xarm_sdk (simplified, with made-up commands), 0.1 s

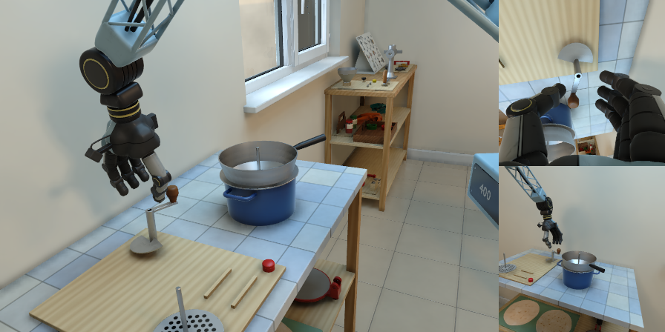R 796 -223 162, 4 -22 -97, 85 -51 15, 58, tips 0 -42 176, 30 39 178, 0 39 178, -30 39 178. Camera 463 507 520, 12 -91 -39, -99 -10 -7
arm.set_servo_cartesian([796.4, -222.9, 162.2, 171.2, 9.4, 57.8])
arm.set_gripper_position(322)
arm.move_thumb(0.0, -41.6, 175.8)
arm.move_index(30.3, 39.3, 177.9)
arm.move_middle(0.0, 39.4, 178.1)
arm.move_ring(-30.3, 39.2, 177.9)

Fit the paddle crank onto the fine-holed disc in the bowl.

arm.set_servo_cartesian([795.9, -222.1, 158.0, 171.2, 9.4, 58.3])
arm.set_gripper_position(307)
arm.move_thumb(0.0, -39.6, 175.8)
arm.move_index(30.3, 37.3, 177.9)
arm.move_middle(0.0, 37.4, 178.1)
arm.move_ring(-30.3, 37.2, 177.9)
